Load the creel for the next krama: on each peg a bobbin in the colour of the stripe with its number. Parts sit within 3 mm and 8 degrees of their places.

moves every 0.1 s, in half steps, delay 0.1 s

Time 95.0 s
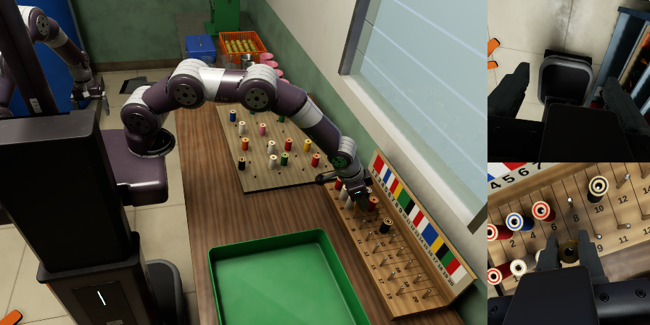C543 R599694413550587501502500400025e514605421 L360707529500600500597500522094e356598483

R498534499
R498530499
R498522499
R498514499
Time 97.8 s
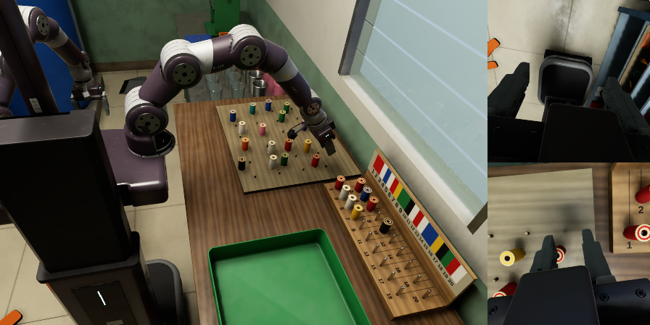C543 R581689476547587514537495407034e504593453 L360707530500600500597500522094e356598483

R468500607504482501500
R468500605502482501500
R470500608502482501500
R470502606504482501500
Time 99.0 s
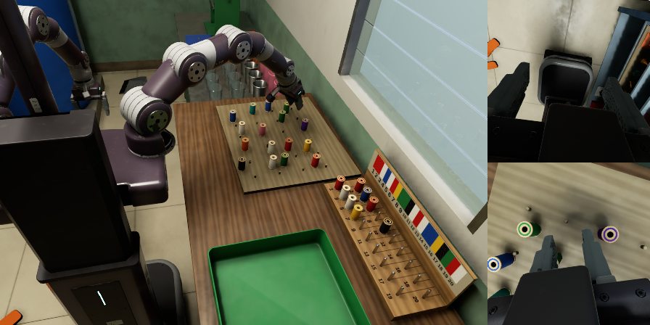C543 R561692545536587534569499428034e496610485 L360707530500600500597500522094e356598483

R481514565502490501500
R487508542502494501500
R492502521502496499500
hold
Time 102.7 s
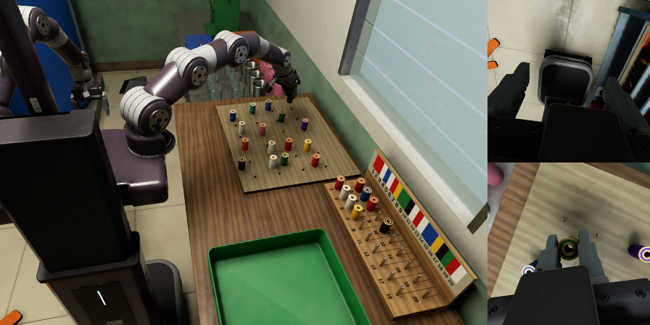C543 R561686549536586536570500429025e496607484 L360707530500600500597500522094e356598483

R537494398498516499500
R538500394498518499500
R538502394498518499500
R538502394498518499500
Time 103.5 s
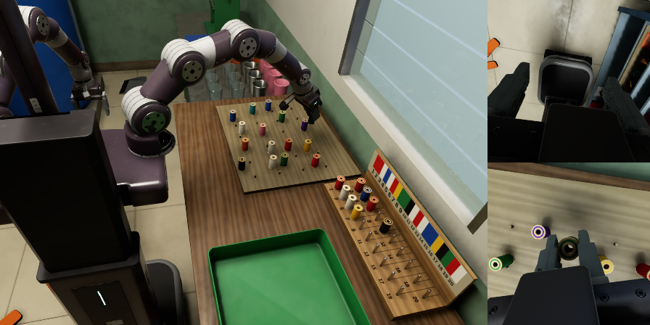C543 R577685508543587525552499414025e503596464 L360707530500600500597500522094e356598483

R540500395500518500500
R541500393498518501500
R539502392498518499500
R538500396498518499500
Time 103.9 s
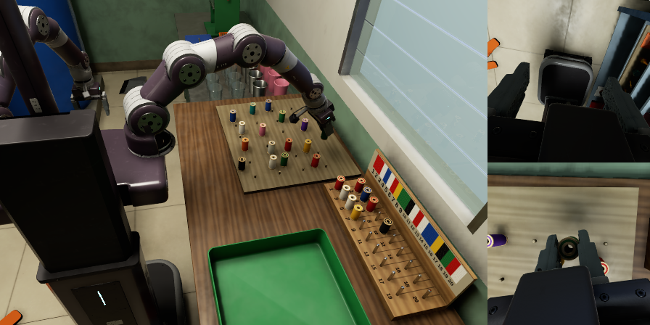C543 R587685482546587519539499408025e507595454 L360707530500600500597500522094e356598483

R540500395498518499500
R540500395498518499500
R538500396500518500500
R538500396500516500500
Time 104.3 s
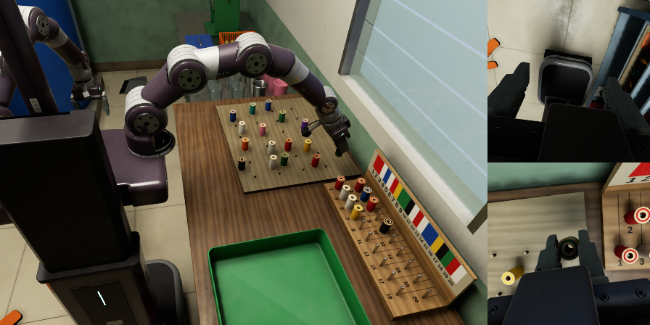C543 R596685460548587512526499403025e511598443 L360707530500600500597500522094e356598483

R538500396499516498500
R540500395499516498500
R538502396500516500500
R540500395501516498500
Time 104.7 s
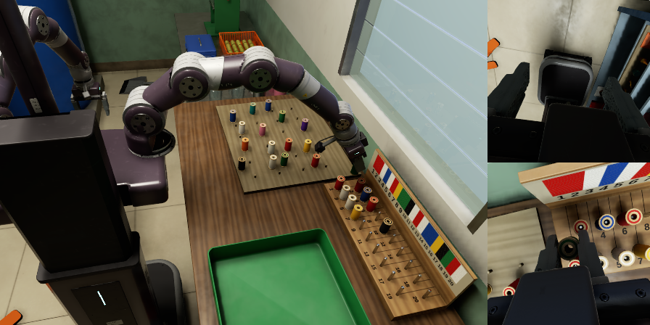C543 R604685440549587507516499401025e515603433 L360707530500600500597500522094e356598483

R540502397501516498500
R535510406501514498500
R530518417501512498500
R523514436501508498500
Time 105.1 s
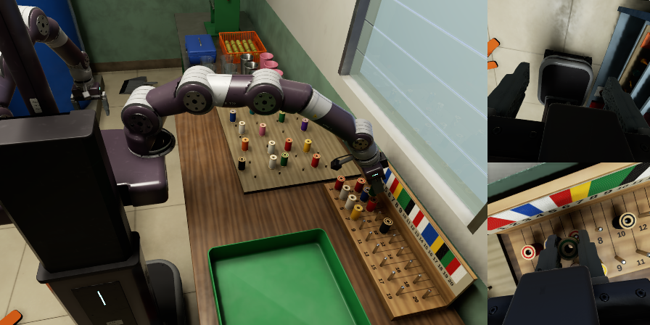C543 R612686419549587502506500400025e519614423 L360707529500600500597500522094e356598483

R516508457501506498500
R508504479
hold
R498500499
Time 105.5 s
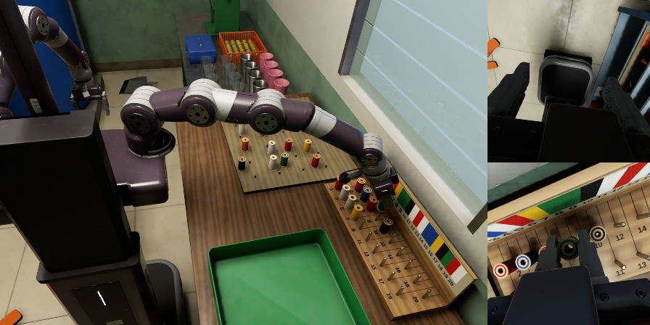C543 R615688411550587501502500400025e520620420 L360707529500600500597500522094e356598483

hold
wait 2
R498500501
hold
R498502501
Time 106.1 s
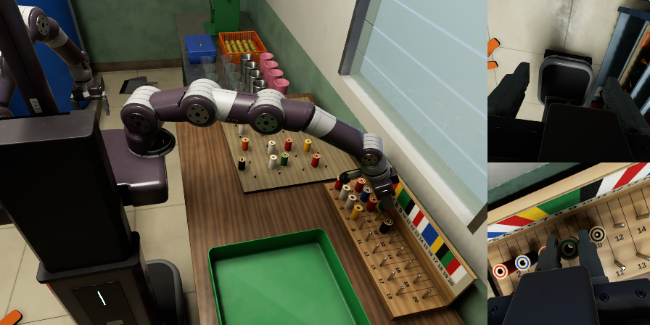C543 R615688411550587501502500400025e520619420 L360707529500600500597500522094e356598483

hold
hold
hold
R496506499
R496512499
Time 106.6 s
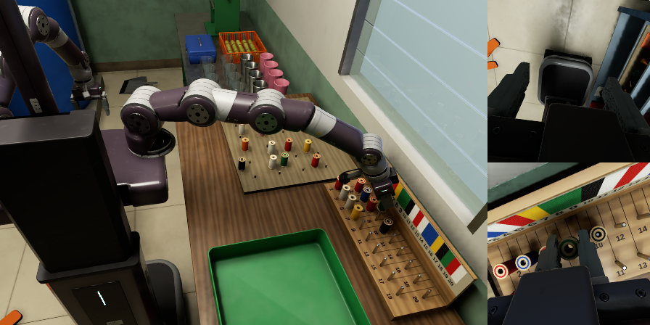C543 R615689412550587501502500400025e520620421 L360707529500600500597500522094e356598483

R498516499
R499516498
R499518498
R498518499
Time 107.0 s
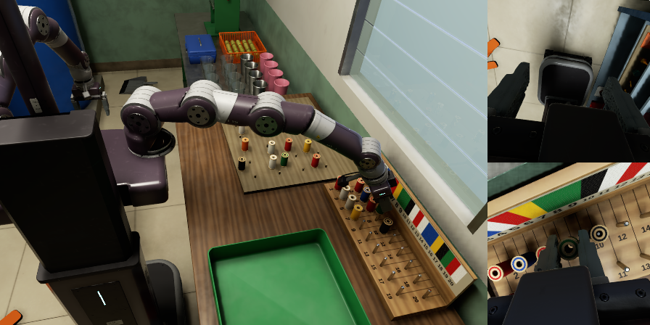C543 R615692411550587501502500400025e521622420 L360707529500600500597500522094e356598483

R498526501
R498532499
R498532499
R498530499
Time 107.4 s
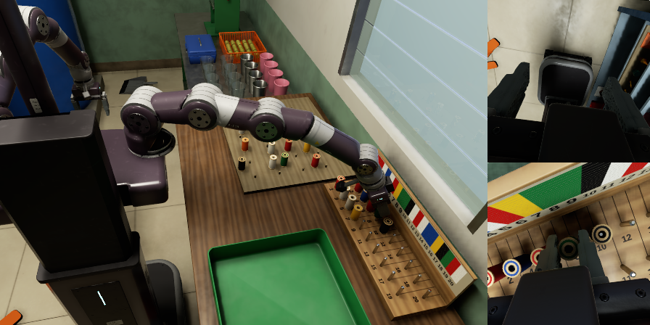C543 R615699411550587501502500400025e521627420 L360707529500600500597500522094e356598483

R498522499
R498514499
hold
hold
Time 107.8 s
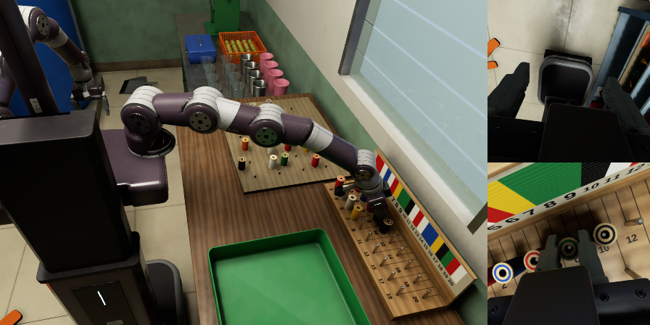C543 R615702411550587501502500400025e521630420 L360707529500600500597500522094e356598483

hold
R498500499500500500510
R498500499500500500505
hold
hold
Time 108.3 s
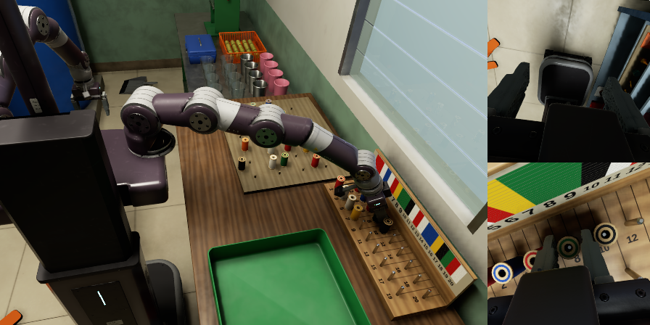C543 R615702411550587501502500400030e521630420 L360707529500600500597500522094e356598483

R498494499
R498484499
R498470499
R498460499
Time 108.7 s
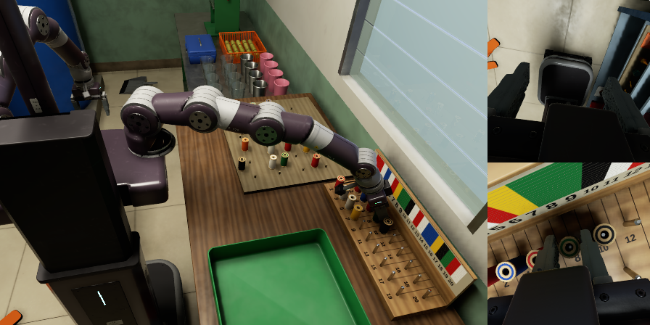C543 R615697411550586501502500400030e521627420 L360707529500600500597500522094e356598483

R494454509
R486458523499498502500
R475470547498494501504
R462486573498490501500
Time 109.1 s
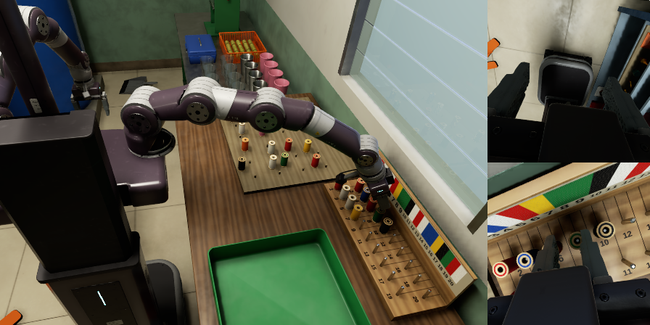C543 R613690417550587501504499400034e520616423 L360707529500600500597500522094e356598483

R453494591499488502500
R450498596499486502500
R452500597499486502500
R452500595499486502500
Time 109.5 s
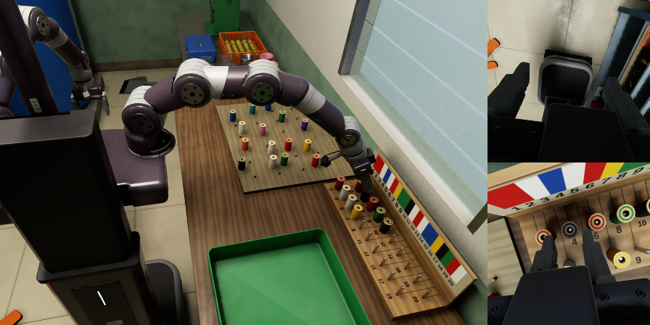C543 R603689437549587505513498401034e515604433 L360707530500600500597500522094e356598483

R452500595499484504500
R452502597501484504500
R452502597501484504500
R452502597501484504500
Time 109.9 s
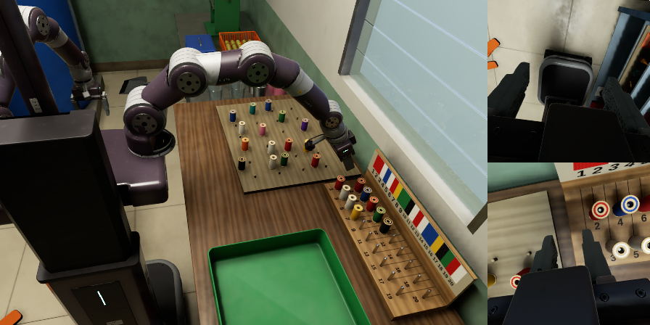C543 R592689458546588510525498403034e511598443 L360707530500600500597500522094e356598483

R452500597501482502500
R452500597501482502500
R452502597501482504500
R452502597501482504500
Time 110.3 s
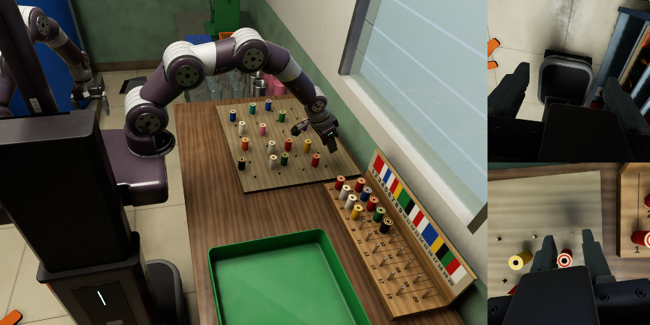C543 R582689479543589516537499407034e506595453 L360707530500600500597500522094e356598483

R454500595501482502500
R452498597501482502500
R452500597499482502500
R452500595499482502500
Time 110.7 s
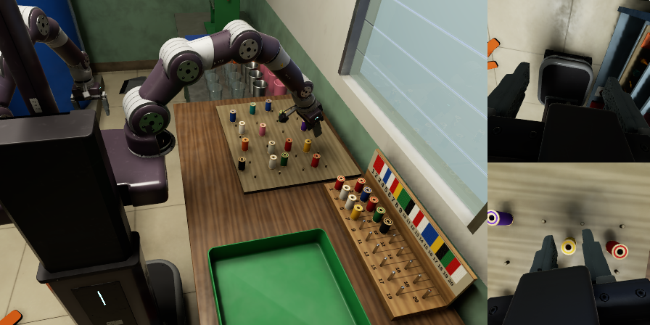C543 R572689500539590521549499413034e502594463 L360707530500600500597500522094e356598483

R452502597501480502500
R452502597501480502500
R452510595501482502500
R455520594501482502500
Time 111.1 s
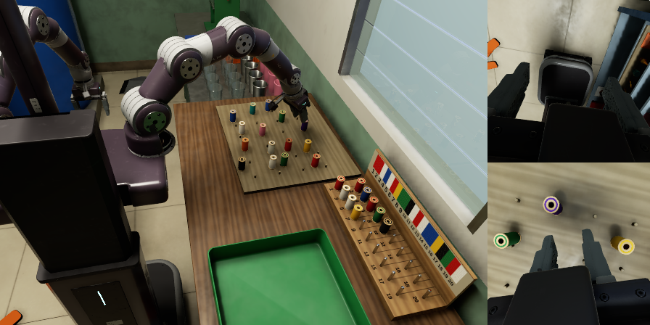C543 R562690521534590526561500420034e497597473 L360707530500600500597500522094e356598483

R456524588499482502500
R458524580500484500500
R466516566502486501500
R475510547502490501500
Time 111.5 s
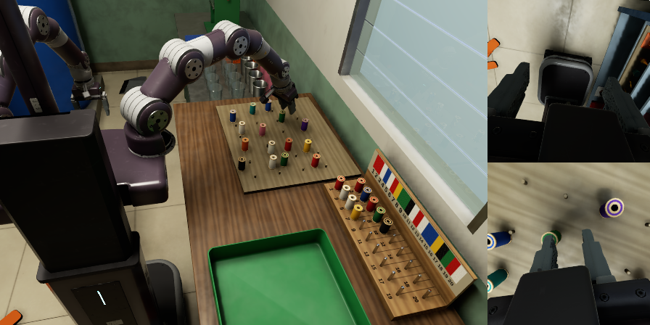C543 R553695539530591529570500428034e494603482 L360707530500600500597500522094e356598483

R485504527502494501500
R493500511
hold
hold
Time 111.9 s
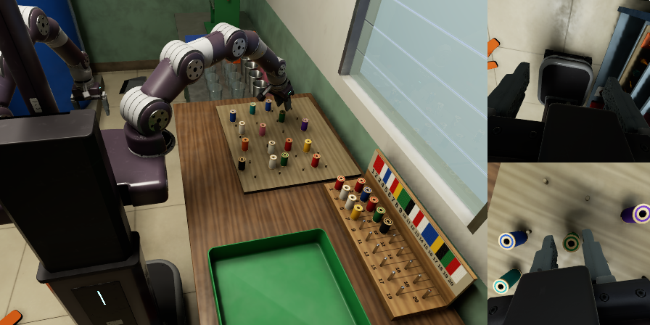C543 R551695543529591530572500430034e494605484 L360707530500600500597500522094e356598483

hold
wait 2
R499500496
hold
hold
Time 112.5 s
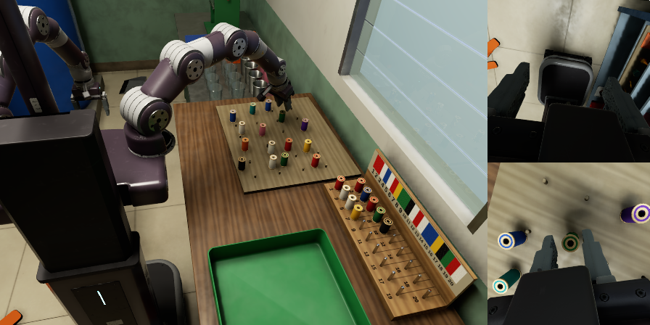C543 R551695542529591530571500430034e494605484 L360707530500600500597500522094e356598483

hold
R499512498
R496524499
R498534499
R499538498
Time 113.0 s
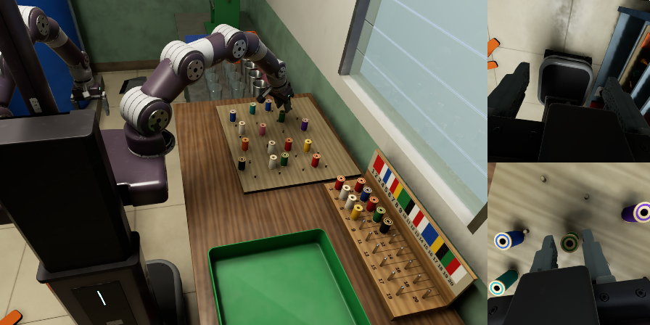C543 R551698543529591530572500430034e494608484 L360707530500600500597500522094e356598483

R499534498
R499524498501500498500
R499514498
R499508498
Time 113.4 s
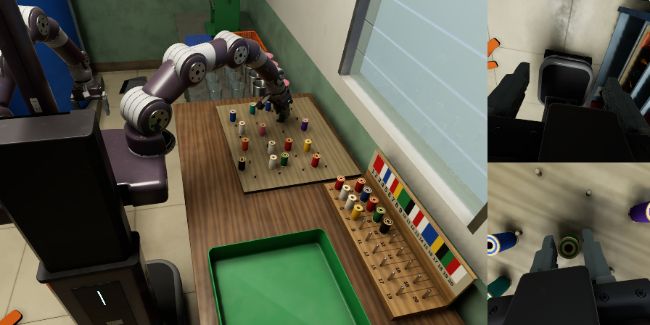C543 R551705542530591530572500430034e495612485 L360707530500600500597500522094e356598483

hold
hold
R499498498500500500488
hold
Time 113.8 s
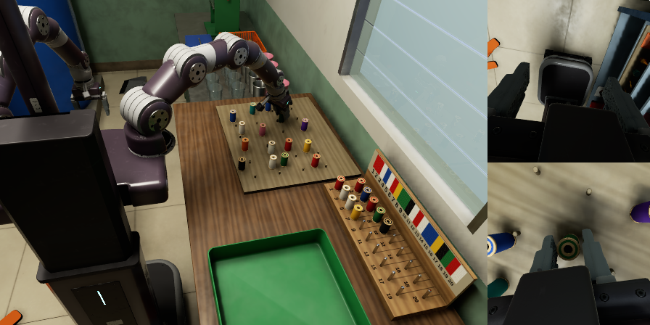C543 R551706542530591530572500430034e495612485 L360707530500600500597500522094e356598483

hold
hold
R499500498500500500496
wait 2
R498490499
R498478499
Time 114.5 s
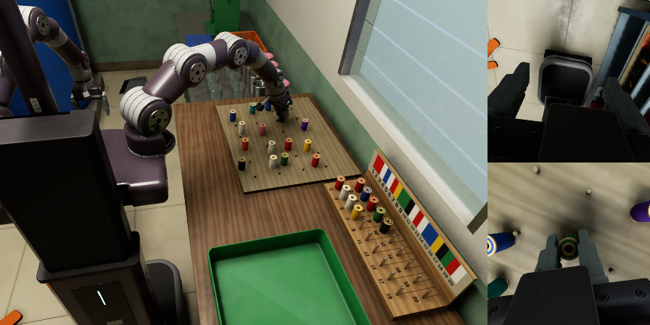C543 R551705542530591530572500430025e495611485 L360707530500600500597500522094e356598483

R499462498
R501450496
R503436488500502500500
R506432477500504500500
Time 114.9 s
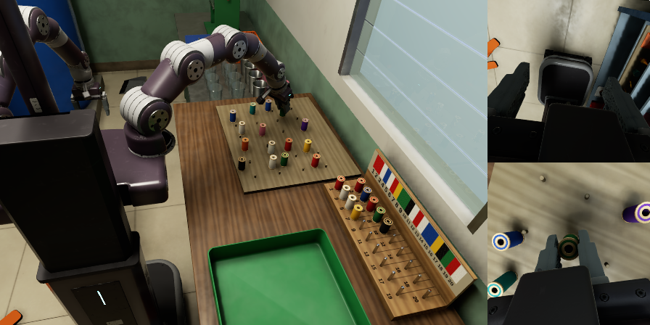C543 R551693541530590530571500429025e493604483 L360707530500600500597500522094e356598483

R515442450500508500500
R526458424500512500500
R533480405499516502500
R536494396498518501500
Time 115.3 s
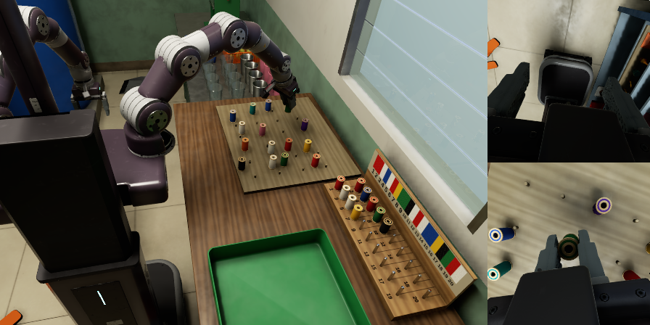C543 R556685527532590528565500424025e494594475 L360707530500600500597500522094e356598483

R535500391498520499500
R537500392498518499500
R535502389498518499500
R537502390498520499500
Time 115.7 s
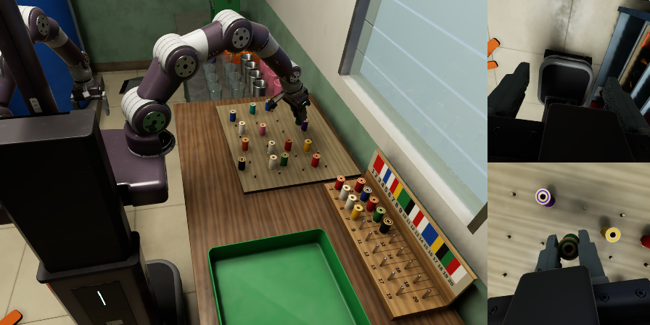C543 R565685502536591522553500415025e497589464 L360707530500600500597500522094e356598483

R537502392498518499500
R537500392498518499500
R537500390498518499500
R535502389498518499500
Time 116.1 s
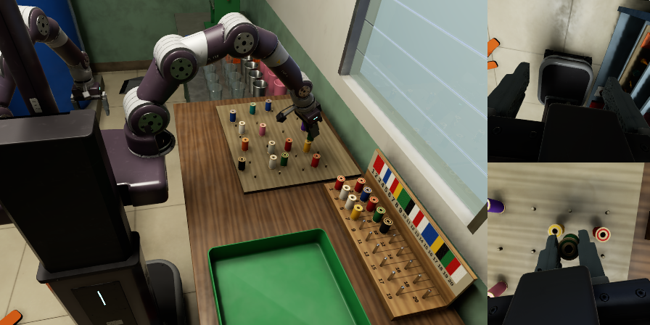C543 R573685482538591517543499410025e501588453 L360707530500600500597500522094e356598483

R535502389498518499500
R536502394498518499500
R537502392498518499500
R536500394498518499500
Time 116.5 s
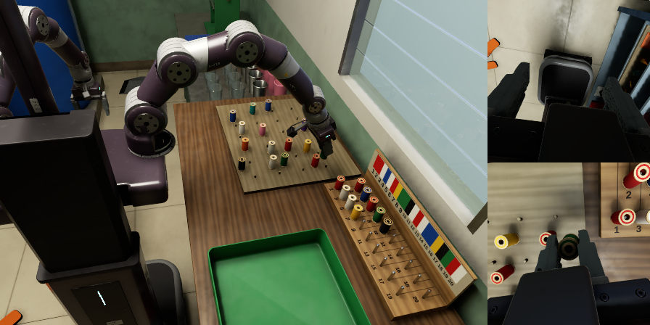C543 R581685459540591512531499405025e505589443 L360707530500600500597500522094e356598483

R537500392498518499500
R537502392498518499500
R534502393501516498500
R535502391501516498500
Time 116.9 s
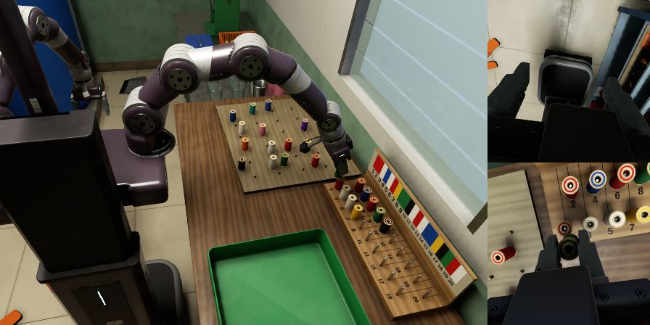C543 R589685435541591506518499402025e509593432 L360707530500600500597500522094e356598483

R537500392501516498500
R536502396501516498500
R532510403501514498500
R529518413500512500500
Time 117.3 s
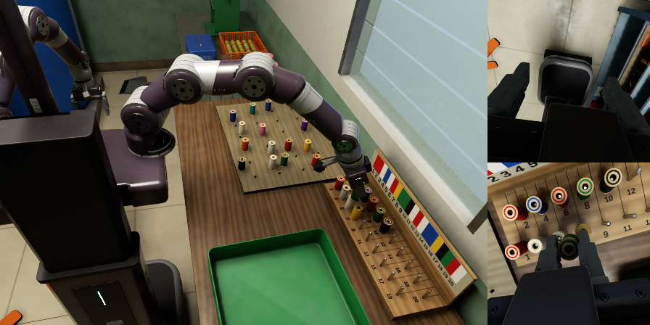C543 R597686413542591503507500400025e513600421 L360707529500600500597500522094e356598483

R521516435500510500500
R514510454501508498500
R506504477
hold
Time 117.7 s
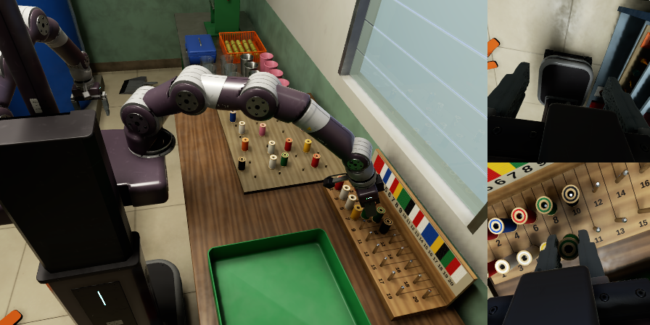C543 R600688402542591501502500400025e515607416 L360707529500600500597500522094e356598483

hold
hold
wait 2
R498500501
hold
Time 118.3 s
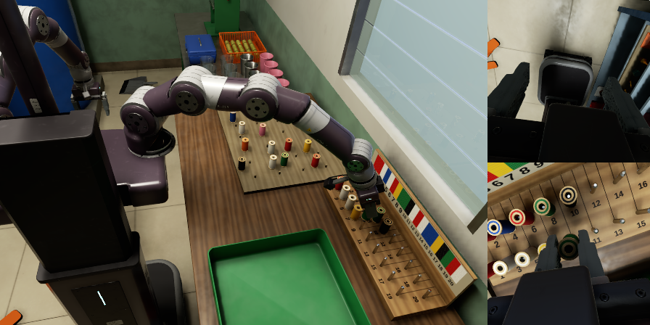C543 R600688403542591501502500400025e515607416 L360707529500600500597500522094e356598483

hold
hold
R500508500
R500516500499500502500
R500518500
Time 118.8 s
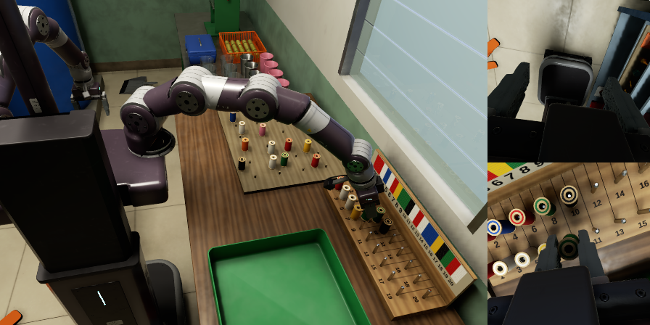C543 R600690403541591501502500400025e515608416 L360707529500600500597500522094e356598483

R498516499
R498516499
R498518499
R498528499
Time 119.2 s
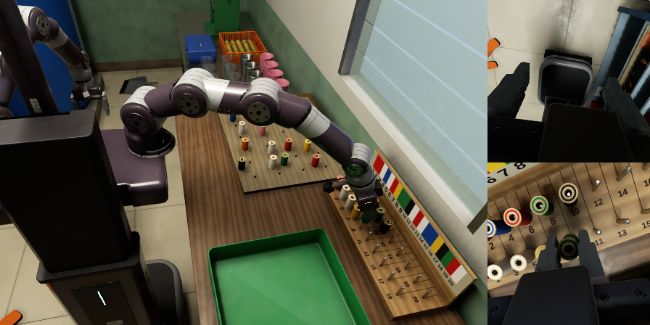C543 R600693403541591500502500400025e516610416 L360707529500600500597500522094e356598483

R498534499
R498532499
R498530499
R498522499
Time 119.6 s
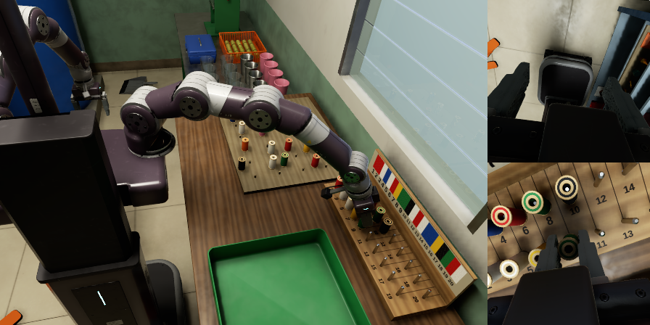C543 R600700403541591500502500400025e517615416 L360707529500600500597500522094e356598483

R498514499
R498506499
R498502499
hold
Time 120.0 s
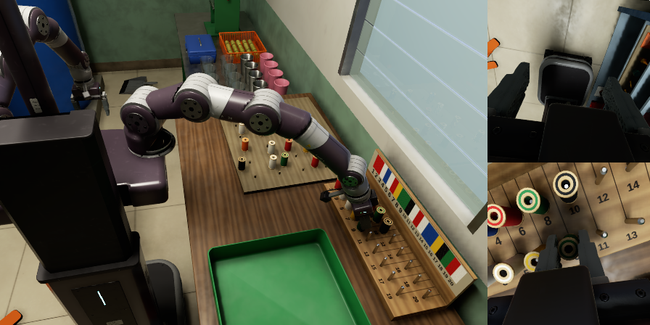C543 R600702403541591500502500400025e517616416 L360707529500600500597500522094e356598483

hold
R498500499500500500510
R498500499500500500504
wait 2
R498494499
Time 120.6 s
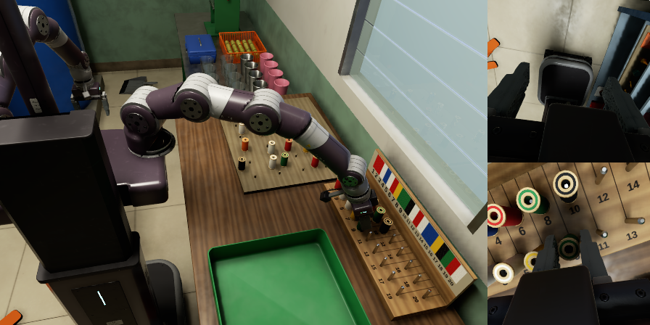C543 R600702403541591500502500400029e517616416 L360707529500600500597500522094e356598483

R498484499
R498472499
R498460499
R496454509500498500500
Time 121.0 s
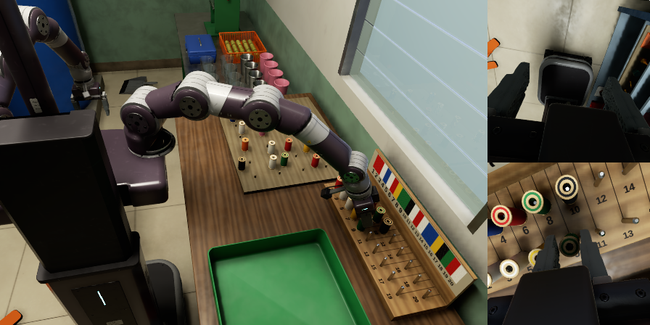C543 R600696403542591500502500400029e517612416 L360707529500600500597500522094e356598483

R490458524500496500500
R479470548498492499505
R468484576498488501500
R461494593498486501500
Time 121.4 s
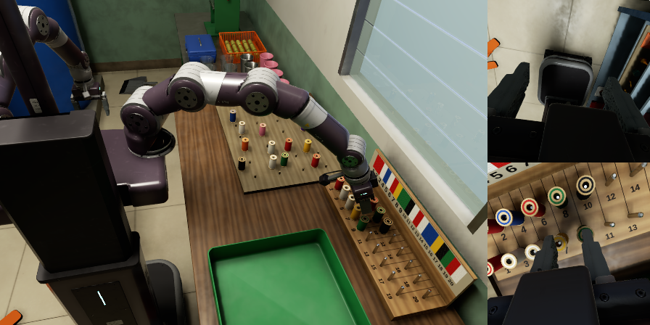C543 R596689413542591502507498400034e513602421 L360707529500600500597500522094e356598483

R460500599498486501500
R459500601499486502500
R459500601500484500500
R459500601500482500500
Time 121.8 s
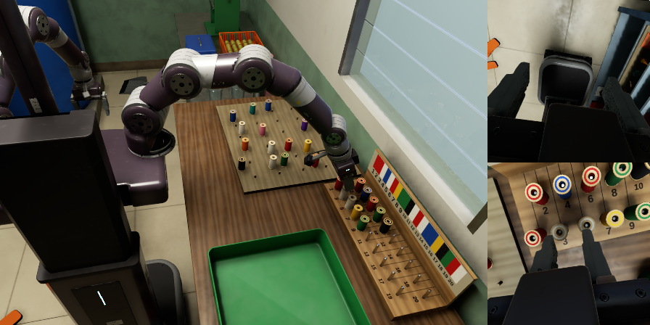C543 R588689435541591505518497402034e509595432 L360707530500600500597500522094e356598483

R459502601500482500500e487474548 Le501500498
R459502601502484501500
R459500601502482501500
R459502601501482502500
